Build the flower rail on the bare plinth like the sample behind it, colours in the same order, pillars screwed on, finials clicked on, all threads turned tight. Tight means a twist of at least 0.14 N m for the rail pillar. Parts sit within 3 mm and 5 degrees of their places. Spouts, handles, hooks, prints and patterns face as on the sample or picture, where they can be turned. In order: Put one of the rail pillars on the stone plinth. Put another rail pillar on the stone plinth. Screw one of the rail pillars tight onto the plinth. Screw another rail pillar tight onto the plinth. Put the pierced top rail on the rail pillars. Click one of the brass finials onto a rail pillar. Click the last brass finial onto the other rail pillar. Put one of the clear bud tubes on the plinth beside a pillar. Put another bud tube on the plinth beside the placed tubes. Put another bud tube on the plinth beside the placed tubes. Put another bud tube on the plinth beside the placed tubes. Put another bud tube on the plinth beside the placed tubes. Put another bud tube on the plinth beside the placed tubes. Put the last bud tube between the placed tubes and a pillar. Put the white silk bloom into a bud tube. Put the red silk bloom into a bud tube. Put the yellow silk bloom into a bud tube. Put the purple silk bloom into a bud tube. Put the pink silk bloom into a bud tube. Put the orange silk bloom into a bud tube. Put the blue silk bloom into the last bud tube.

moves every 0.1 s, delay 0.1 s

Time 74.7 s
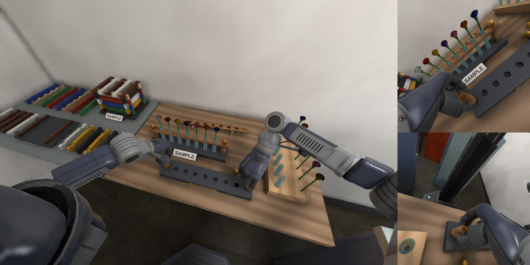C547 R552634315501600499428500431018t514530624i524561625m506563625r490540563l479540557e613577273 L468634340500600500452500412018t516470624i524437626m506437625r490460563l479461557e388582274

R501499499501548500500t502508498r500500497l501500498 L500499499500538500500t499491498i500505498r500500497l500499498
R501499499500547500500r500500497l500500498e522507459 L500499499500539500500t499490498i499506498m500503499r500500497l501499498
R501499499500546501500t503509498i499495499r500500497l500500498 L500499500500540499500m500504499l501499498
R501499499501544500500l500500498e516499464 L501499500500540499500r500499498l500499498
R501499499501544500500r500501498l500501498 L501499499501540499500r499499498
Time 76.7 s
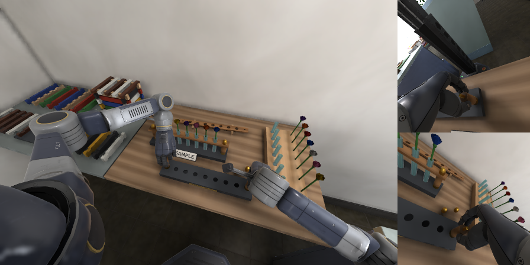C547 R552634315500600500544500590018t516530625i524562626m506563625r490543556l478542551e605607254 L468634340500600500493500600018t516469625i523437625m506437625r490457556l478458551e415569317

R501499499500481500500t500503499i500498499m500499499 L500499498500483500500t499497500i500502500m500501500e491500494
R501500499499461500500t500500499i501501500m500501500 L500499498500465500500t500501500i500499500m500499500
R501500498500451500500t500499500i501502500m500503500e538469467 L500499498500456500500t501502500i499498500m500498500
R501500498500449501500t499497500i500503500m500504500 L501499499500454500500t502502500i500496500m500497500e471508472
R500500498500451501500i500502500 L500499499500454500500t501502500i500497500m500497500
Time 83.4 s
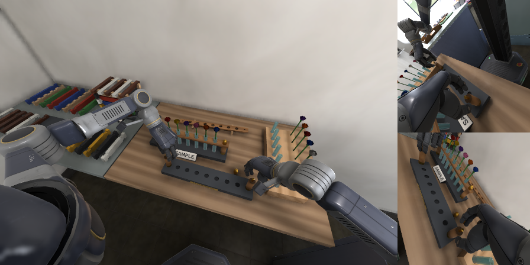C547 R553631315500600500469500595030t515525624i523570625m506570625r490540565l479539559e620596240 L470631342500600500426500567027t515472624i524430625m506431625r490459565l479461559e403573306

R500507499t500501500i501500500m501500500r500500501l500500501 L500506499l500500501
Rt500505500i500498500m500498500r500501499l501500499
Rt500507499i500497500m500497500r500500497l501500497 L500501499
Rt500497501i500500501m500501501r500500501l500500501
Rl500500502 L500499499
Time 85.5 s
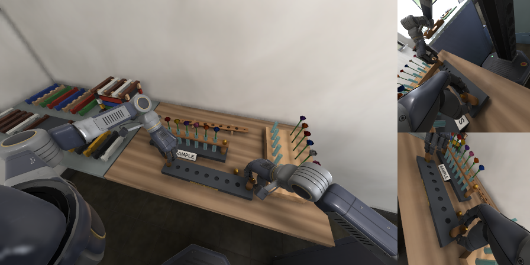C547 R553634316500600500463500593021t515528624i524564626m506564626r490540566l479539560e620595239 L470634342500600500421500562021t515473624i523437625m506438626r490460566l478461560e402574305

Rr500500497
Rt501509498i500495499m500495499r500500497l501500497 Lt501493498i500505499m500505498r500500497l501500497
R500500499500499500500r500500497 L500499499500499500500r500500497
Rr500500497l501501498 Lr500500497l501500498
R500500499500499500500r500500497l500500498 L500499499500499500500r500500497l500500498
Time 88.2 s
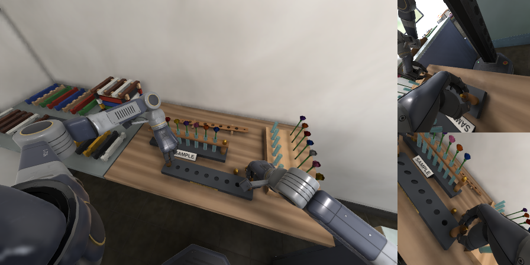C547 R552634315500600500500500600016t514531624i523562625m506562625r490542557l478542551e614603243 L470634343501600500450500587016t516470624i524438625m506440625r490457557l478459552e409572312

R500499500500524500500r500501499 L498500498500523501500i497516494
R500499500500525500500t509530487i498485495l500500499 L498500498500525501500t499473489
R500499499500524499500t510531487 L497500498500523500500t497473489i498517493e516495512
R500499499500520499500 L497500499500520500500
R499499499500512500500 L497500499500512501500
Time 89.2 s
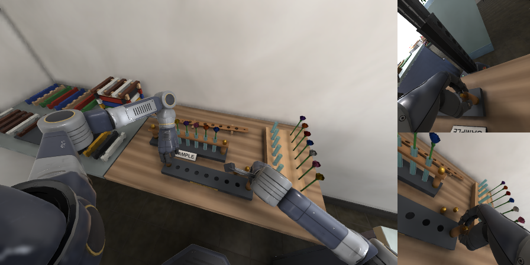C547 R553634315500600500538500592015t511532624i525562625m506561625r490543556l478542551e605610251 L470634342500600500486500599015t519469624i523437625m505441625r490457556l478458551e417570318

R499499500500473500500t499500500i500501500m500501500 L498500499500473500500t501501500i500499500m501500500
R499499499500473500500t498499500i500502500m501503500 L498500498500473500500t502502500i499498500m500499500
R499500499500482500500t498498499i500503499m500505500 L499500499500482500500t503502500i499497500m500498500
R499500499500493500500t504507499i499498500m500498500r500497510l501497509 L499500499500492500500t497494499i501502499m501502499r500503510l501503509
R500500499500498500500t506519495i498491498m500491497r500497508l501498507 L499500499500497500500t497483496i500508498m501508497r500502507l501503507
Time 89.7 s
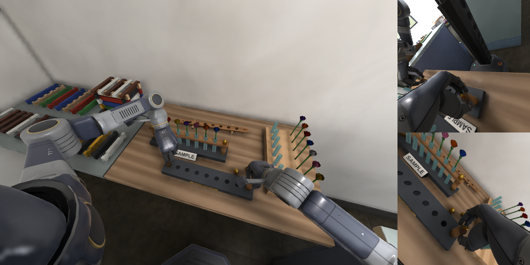C547 R553634315500600500503500600020t511529624i524564625m506564625r490542558l478540553e613604244 L470634342500600500453500588020t519472624i523435625m505438625r490458559l478459553e410573313

Rt506529490i497486496m500486495r500499503l501500503 L500500499501498500500t498477493i500511497m500512495r500500502l501501502
R500499500501499500500t506532487i497486495m499485493r500500497l501501498 Lt499482495i499508498m500511496r500500497
Rt505528489i498488495m499487494 L500500499500499500500t500480493i499509497m500512495r500500497e500497501
R500499500500499500500t504524492i499490497m499489496r500500497l500500498 Lr500500497l501499498
Rt505527490i498489496m500488495l500500498 L500500499500499500500t500478492l500499498
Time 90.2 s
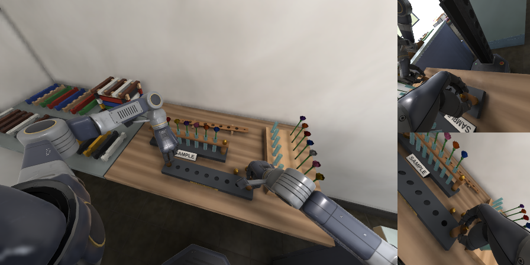C547 R553634315500600500501500600016t512531624i524562625m506562625r490540560l479540555e614603243 L470633343500600500451500587017t518470624i524437625m506438625r490459560l479460555e409572313

Rt505530488i498487496m500487494r500501497l500500498 Lt500476491i498510497m499513494r500499497l500499498
R500499500500502500500t505531487m500486493l500501498 L500500499500502500500t501476491l500500498
R500499500501509500500r500501498l500501498 L500500499500509500500t501474490i498511497m499514494l500499498
R500499500501516500500i497487495e490507511 L500500499500516500500t502471488i498513496m500515493r499499498
R500499499500521500500t505531487r500501499l500501499 L500500499500520500500t501471488
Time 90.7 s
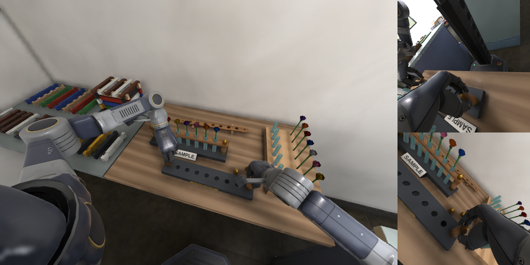C547 R553634315500600500512500599015t511532624i524561625m507563625r490542557l478541552e611605245 L470633343500600500461500592016t520469624i523437625m505439625r490458557l478458551e412571315

R500499500500522500500 L500500499500522500500
R501499499500521500500 L499500499500520500500t498472488e515495511
R502499499500518500500t511530488i498489496m498484493r500501499 L499499498500517501500
R502499499500511499500 L498499498501510501500t493473489i499514495
Rt514530488m498483492
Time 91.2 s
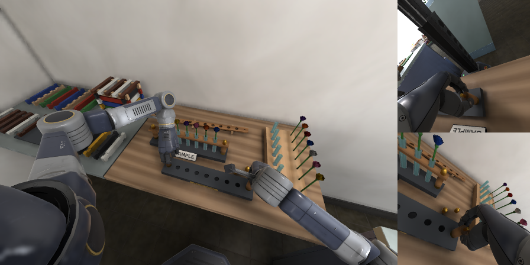C547 R552634315499600500543500590014t506533623i525560624m506563625r490543556l478542551e604610252 L470634342501600500492500600014t526468623i523437625m506441625r490457556l478458551e418570319

hold
Rt515530488 Lt490473489m500512494
Re503497503
Re509488508
Rt516530488m500484493e515479512
Re516474514 Lt489473489
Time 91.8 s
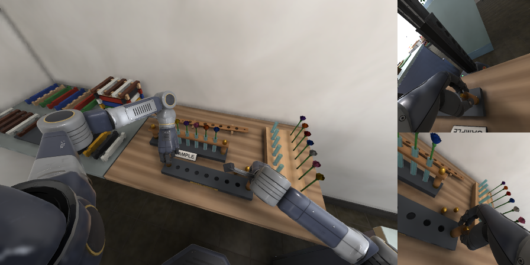C547 R552634315500600500543500590013t506533623i525560624m505563625r490543556l478542551e607605255 L470634342501600500493500600014t525468623i524437625m505441625r490457556l478458551e418569319

Re516472515
Rt517530487i496488495e514471516
Re510476513 Lt488473488
hold
hold
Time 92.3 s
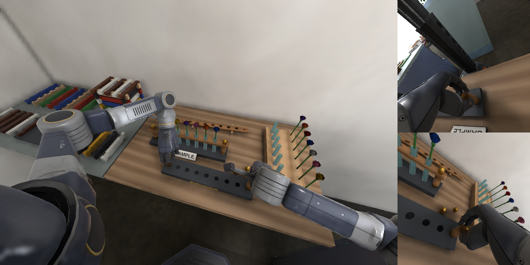C547 R553634315500600500544500590014t509533624i524561625m506561625r490543556l478542551e612594261 L470633342501600500492500600014t525468624i524437625m505441625r490457556l478458551e417569319

R499498500500492500500t514527490i497488496m500489495 L498499499500492501500t489476491i498512496m500510495
R499498500500484500500t506511497i499495498m500495498e514487488 L498498499500484501500t495490497i499505498m500504498e490501495
R499497500500483500500t499500500i501500500m500501500 L498497499500483500500t501500500i500499500m501500500
R499495500500487500500t498499500i500501500m500502500 L499497499500484500500t502502500i500498500m500499500
R499487499501492500500t498498499i500502500m500504500 L499497499500472500500t502502499i500497500m500498499e482504486
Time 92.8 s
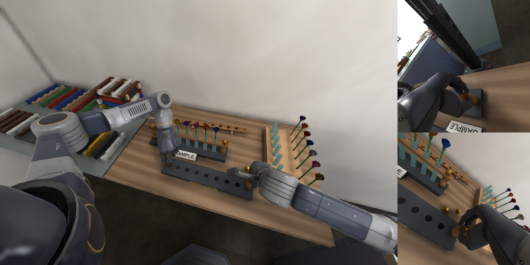C547 R553634315500600500527500596017t510531624i524563625m506561625r490543556l478542551e617590257 L469633342500600500475500597016t523469624i524437625m505439625r490457556l478458551e414570317

R500478498t500498499i500504500m500504500 L499497499500459500500t501503499i500496500m500497499
R502475497t503490499i500510500m500510500r500499504l501498502 L499497499500452500500t496509500i500491500m500489499r500500503l501502502e468508469
R506475496t504491500i500508500l500499503 L500497499501451500500t493508501i500493500m501489500r500501504l501503503
R516474491499502500500t505494501i499505500r500498507l501498506 L500497499501451499500t493506501m501493500r500502507l500502505e469505462
R525472486l500500504e516485479 L501497499500451499500t495502501m501498501
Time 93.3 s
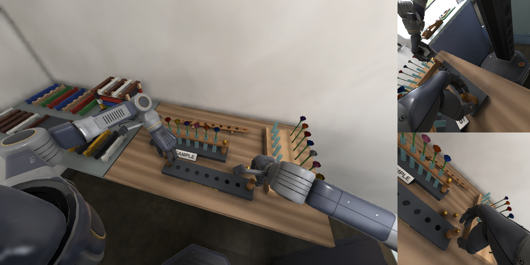C547 R555622314500600500521500598037t512521624i524573625m506572625r490542559l478540553e621584255 L470632342499600500412499548036t520478624i524427625m506427625r490458559l479461554e397574299

R531468482500503500500r500501503l500500502e517483471 L501497498500452500500t497501500r500500503
R532464481500504500500t501500500m501500500r500500502l500500502e516484469 L501495498500455500500t498500500r500500502l501500502
R530465482500503500500r500500502e513484470 L500487499500472499500r500500502
R525469484500502500500r500499502e510486473 L501478500500490499500t499505500i500496500m500496500r500500502l501500502
R519477488l500500501e506490479 L503468505500496500500r500500502l500500502
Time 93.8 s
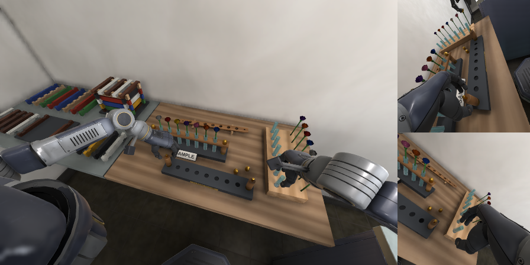C547 R571604306500600501526499596038t514520624i523573625m507573625r490541565l478540558e629575240 L470628343500600500402500479038t516480624i524427625m507426626r490459565l479461558e388569287

R514485493 L506461510500494500500
R508492496500501500500 L511459518500491500500
Rl501499501 L516460525500488500500e511472524
L521465531500486500500e516471528
L525470535500484500500e521472530
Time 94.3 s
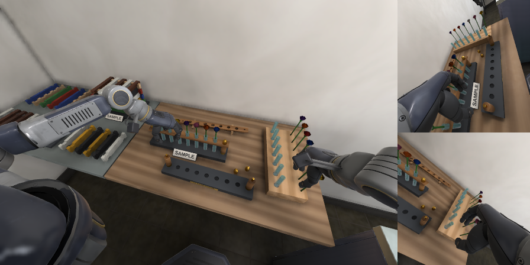C547 R576598303500600500528500596038t514520624i523573625m507573625r490540566l479539559e630573235 L475608352500600500407500463047t515484624i524423625m507422626r490459566l478461559e393555296

L527477537501483500500e525476531
L529484537501482500500e529479531
L531492536500482500500e532481530
L531500535500482500500e535485529
L530507534501482500500e537489527
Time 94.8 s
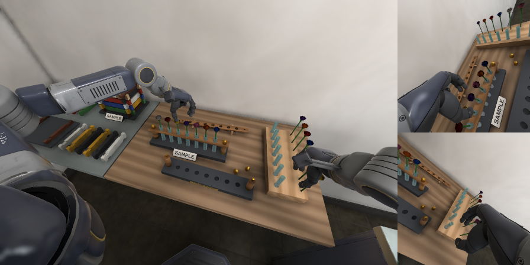C547 R576598303500600500528500596038t514520624i523573625m507573625r490540566l479539560e630573235 L491599372500600499424499436047t515484624i524423625m507422626r490459566l478461559e409544313

L530513533501481500500
L529519532501481500500
L528524531501482500500
L528530529501482500500e546511521
L527534527501482500500e549515519
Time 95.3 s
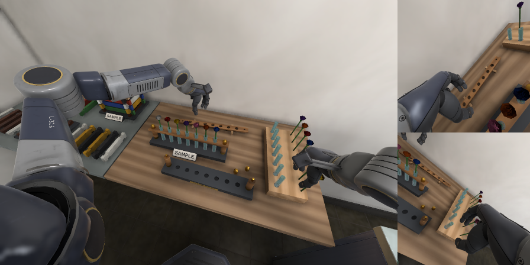C547 R575598303500600500528500596038t514520624i523573625m507573625r490540566l479539560e630573235 L508608391500600500450500413047t515484624i524423625m507422626r490459566l478461559e432545325

L525538525500484501500e548520514
L522541523500485501500e549525511
L518540520501488500500e543528507
L514536516501491500500e537527502
L508529510501494501500
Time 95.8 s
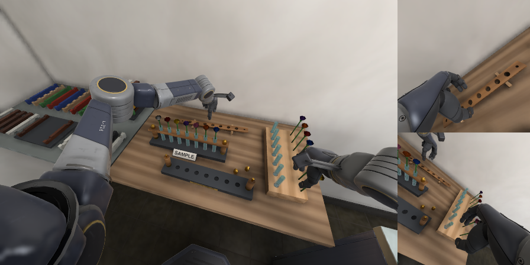C547 R575598303500600500528500596038t514520624i523573625m507573625r490540566l479539560e629573235 L520626403500600499473500404047t515484624i524423625m507422626r490459566l478461559e451554330

L504521505501496501500
L501511502
hold
L499500499500500500500
hold
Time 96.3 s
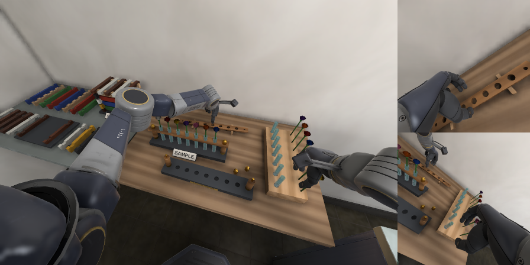C547 R575598303500600500528500596038t514520624i523573625m507573625r490540566l479539560e629573235 L523635406500600500480500402047t515484624i524423625m507422626r490459566l478461559e460561330

hold
R499499499 L498499499
hold
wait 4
L498499499
hold
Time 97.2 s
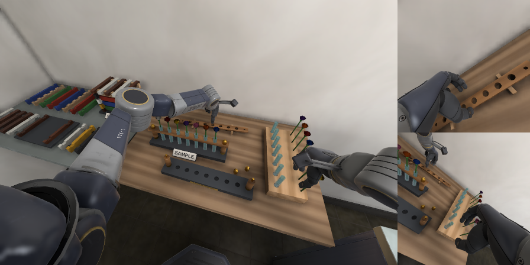C547 R575598303500600500528500596038t514520624i523573625m507573625r490540566l479539560e629573235 L523635406500600500480500402047t515484624i524423625m507422626r490459566l478461559e460561330

hold
hold
L499504499
L499511500
L499517500
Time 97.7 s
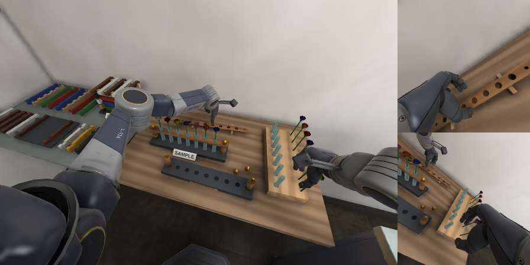C547 R575598303500600500528500596038t514520624i523573625m507573625r490540566l479539560e629573235 L522636407500600500480500402047t515484624i524423625m507422626r490459566l478461559e460563330

L499521499
L499521499
L499519499t500495500i499504500m500505500
L499513499t500494500
L499508499t500494500i500504500m500506500
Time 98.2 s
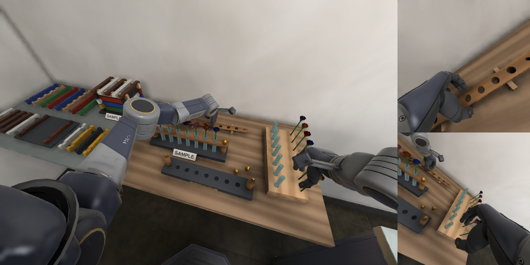C547 R575598303500600500528500596038t514520624i523573625m507573625r490540566l479539560e629573235 L522646407500600500480500402045t515483624i524424625m507423626r490459566l478461559e463569329

Lt500496500i500504500m500506500
Lt500496500i500504500m500506500
Lt500496500i500504500m500506500
Lt500501500i500504500m500500499
Li500504500
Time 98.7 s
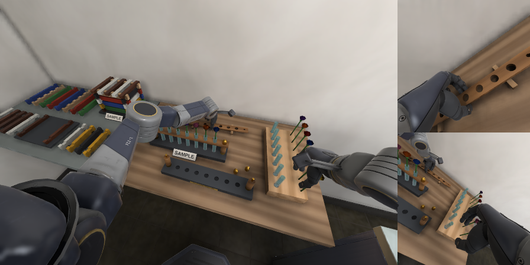C547 R575598303500600500528500596038t514520624i523573625m507573625r490540566l479539560e629573235 L522649407500600500480500402032t515479625i524432625m507431626r490459566l478461559e464570329

Lt500494499i500501500m500504499
L499498499t501486497i500502499m499508498r500500498l501500498
L499489498t501480495i499505498m499510497r500500497e498492501
L500478496500500499500i499507498r500500497l501499497e494482503
L501466492m500510497r500500497e488475503
L501458487500501500500t501483496r500500497l501500498
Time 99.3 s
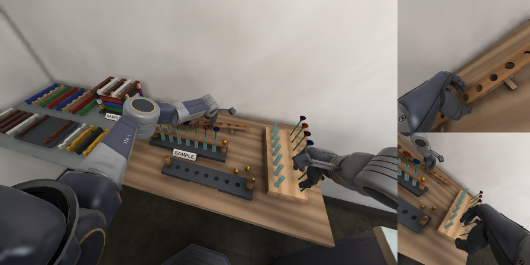C547 R575598303500600500528500596038t514520624i523573625m507573625r490540566l479539560e629573235 L523642406500600500480500402029t515476624i523431625m506432625r490459563l479460557e460563330

L503453480r500500497l500500498
L505453474500501500500r500500497l500500498
L506455469e485467497
L507457466499502500500r500499497l500499498e489467496
L507461462499502500500e491470495
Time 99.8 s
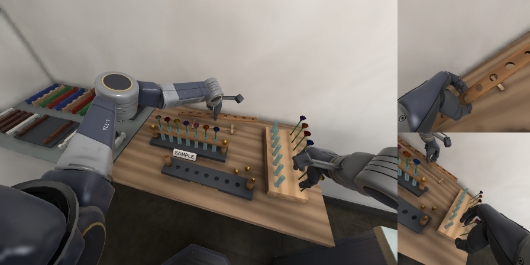C547 R575598303500600500528500596038t514520624i523573625m507573625r490540566l479539560e629573235 L525618393500600501478501402029t515476624i524432625m506432626r490459559l479460554e451545329

L508466458499502500500e492474494
L508471455r500499498l500499498e494475493
L508476452499502500500e496475492
L505483449e495481493
L504490447499502500500e493496498
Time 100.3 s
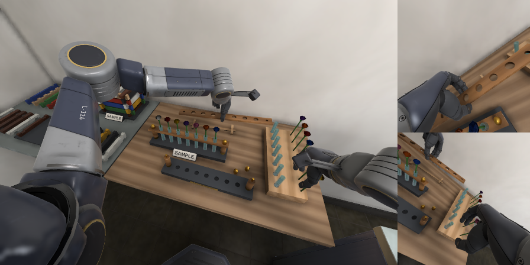C547 R575598303500600500528500596038t514520624i523573625m507573625r490540566l479539560e629573235 L529602370500600500474500403029t515476624i524432625m506432626r490458556l478459551e447531325

L500498446500502500500e494502500
L495506447500502500500e494506501
L489513450499502500500e492513503
L484519453
L476524460499501500500
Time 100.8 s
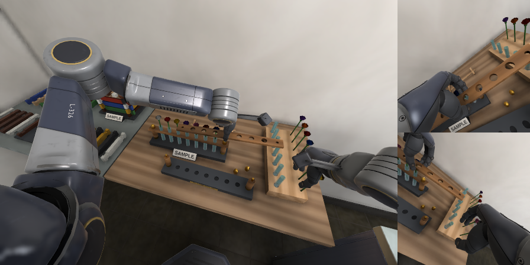C547 R575598303500600500528500596038t514520624i523573625m507573625r490540566l479539560e629573235 L528604345500600501472501404029t515476624i524432625m506432626r490458556l478459551e443533326

L470527467500502500500
L468528477t500483496m499511496r500499500e480510498
L471527486e482509497
L480523493e488510499
L490518496
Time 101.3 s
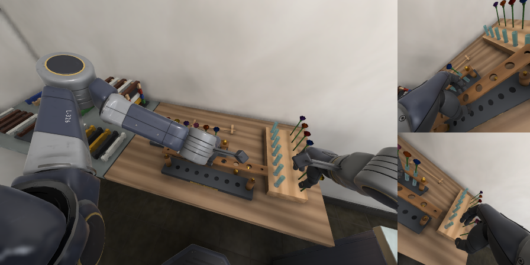C547 R575598303500600500528500596038t514520624i523573625m507573625r490540566l479539560e630573235 L514618329500600501470501405029t515476624i524432625m506432626r490457556l478459551e435539325

L496510498
hold
hold
hold
hold
L500501501500502502500
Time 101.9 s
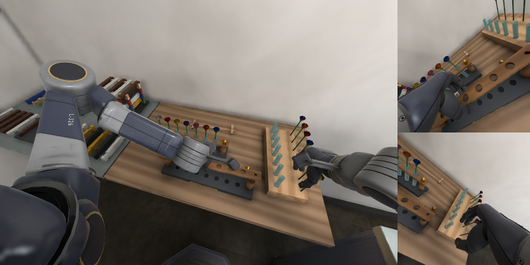C547 R575598303500600500528500596038t514520624i523573625m507573625r490540566l479539560e629573235 L511623328500600500470500405029t515476624i524432625m506432626r490457556l478459551e433542326

L500503502501503503500
L500504501501502502500
L500504500
L499504500500500501500
L499503499
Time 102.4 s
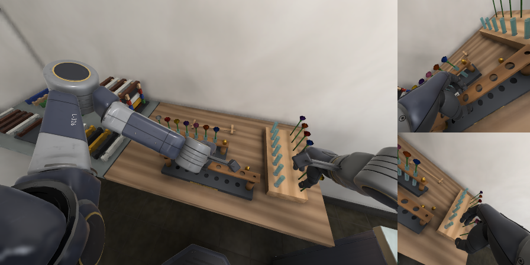C547 R575598303500600500528500596038t514520624i523573625m507573625r490540566l479539560e629573235 L511625329497600501467500406029t515476624i524432625m506432626r490457556l478459551e434543326

L500503499
L500504499
L499505499
L499506499
L499507499
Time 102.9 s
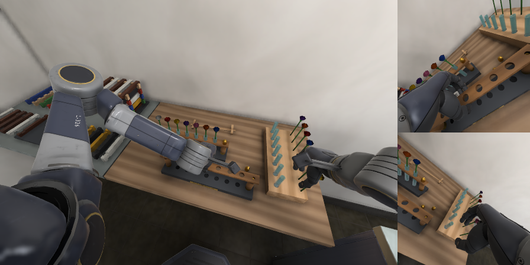C547 R575598303500600500528500596038t514520624i523573625m507573625r490540566l479539560e629573235 L511628329496600501467500406029t515476624i524432625m506432626r490457556l478459551e435545327

L499507499e502502501
L500504499
L500501500
hold
L499500499
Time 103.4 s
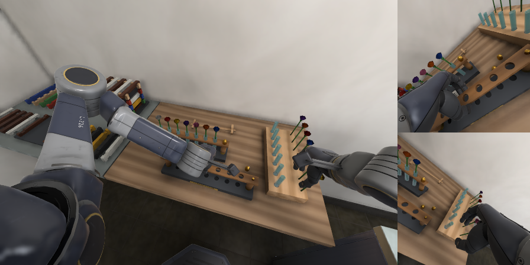C547 R575598303500600500528500596038t514520624i523573625m507573625r490540566l479539560e629573235 L511630329496600501467500406029t515476624i524432625m506432626r490457556l478459551e436546327

hold
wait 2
Le498506500
Lt500483496m500511495e494514500
Le490520500
R498501500t501504500i500496500m500496500 Lt500488497i499505499m500508497e490522499
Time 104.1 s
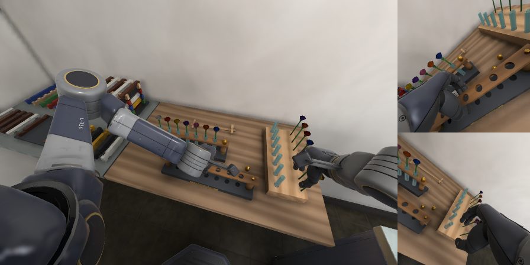C547 R575598303500600500528500596038t514520624i523573625m507573625r490540566l479539560e629573235 L511630329496600501467500406029t515476624i524432625m506433625r490457556l478459551e435549327

R496507506t501505500i500498500m500498500 Lt500496500i500501500m500502500e493516499
R494513513t501515497i499494499m499494498r500500498l500500498 L499498499t500501500i500499500m500499501
R492519520t500503500i500499500m500498500r499500500l500501500 Lt500502500i500497500m500497500e496504500
R489525524t501512497i500493499m500493499r500500499l500501498 L500496500t500503500i500496500m500496500
R486530528500500500500t500494502i501501501m500501502r500500501l500500501 L500488500t500504500i500495500m500495500
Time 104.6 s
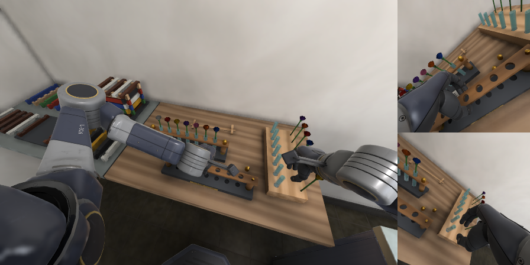C547 R573604308500600500528500596023t515530623i523568625m506568624r490540565l479539559e628576240 L511630329496600501467500406033t515479625i523430625m506431626r490457556l478459551e432556327

R485532530t500494501m500502501r500500501 L497481500t500506500i500493500m500491500r500502504l500501501
R484532531e488513527 L490479504r500501504l501502505
R484533531e487512526 L482478509500499499500r500502507l500501504e475481488
R483533531e485513525 L473474514l501501506
R483531529e484513523 L467470516500498499500r500501505
